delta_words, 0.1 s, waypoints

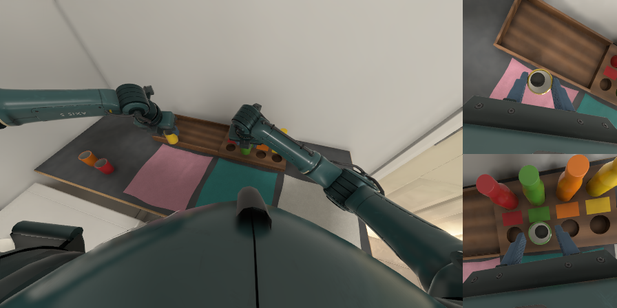R 60 452 413, 10 90 42, 98 0 -22, 56. L -232 400 423, 3 90 44, 100 0 -6, 44. Base. Head 6 52. Camera 530, 0 78 62, 100 0 0

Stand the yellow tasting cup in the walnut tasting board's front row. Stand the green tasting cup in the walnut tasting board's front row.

R right 11 up 33 near 22 tipaway 0 L right 46 up 4 near 7 ccw 1 close 3 E499500
